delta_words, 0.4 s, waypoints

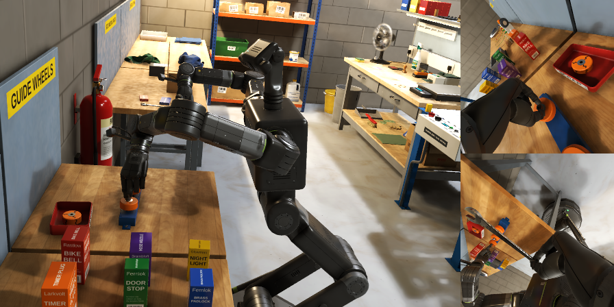R -144 558 1871, 10 0 -99, 0 100 0, 0, tips 16 39 123, 17 50 125, 6 45 63, -10 43 56, -22 42 51. L -249 700 1362, 1 100 0, 9 0 100, 3, tips 15 -34 125, 16 -60 126, 6 -44 74, -10 -40 66, -21 -39 59. Base. Camera 782, 4 36 93, 100 -10 0

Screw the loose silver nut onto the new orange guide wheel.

R right 0 tipaway 0t502529485i506471484m500500500r500499500l500500500 L right 0 close 3t501490497i503513496m500500497r500500497l500500498 B500500500
